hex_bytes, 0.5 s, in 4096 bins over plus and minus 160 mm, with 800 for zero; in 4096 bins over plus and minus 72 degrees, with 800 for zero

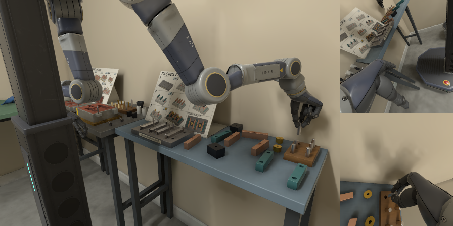R 466 278 706, 0 100 0, 96 0 29, 3, tips 15 37 124, 24 55 125, 6 55 125, -10 42 57, -22 41 52. L -478 366 886, 0 100 0, -100 0 -1, 96, tips 15 12 123, 21 -106 124, 4 -106 125, -13 -107 122, -28 -104 102. Base. Camera 1203, -1 30 96, 100 4 0

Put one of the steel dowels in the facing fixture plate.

AE240E6798037F679DFFF8008008008008008008008008008018177FC7F78167EA7FF805801800800800000800800800800800800800800800800800800800800800800800800
